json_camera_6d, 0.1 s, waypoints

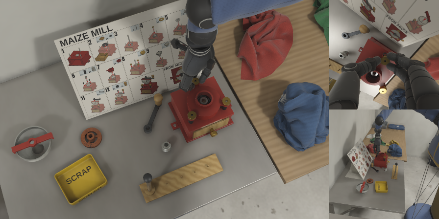R 93 -90 1205, 1 41 91, 60 -73 32, 14, tips 0 -19 176, 15 16 177, -15 17 177. Base. Camera 1213, -1 -40 -92
{"arm": {"position": [0.093, -0.090, 1.205], "rotation": [-0.799, -0.548, 0.249, 0.601, -0.732, 0.320], "gripper": 0.014, "thumb": [0.000, -0.019, 0.176], "index": [0.015, 0.016, 0.177], "middle": [-0.015, 0.017, 0.177]}, "base": [0.000, 0.000, 0.000]}

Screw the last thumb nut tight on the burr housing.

{"arm": {"position": [0.092, -0.092, 1.205], "rotation": [-0.294, -0.873, 0.389, 0.956, -0.272, 0.111], "gripper": 0.000, "thumb": [0.000, -0.006, 0.171], "index": [0.015, 0.009, 0.175], "middle": [-0.015, 0.008, 0.174]}, "base": [0.000, 0.000, -0.001]}
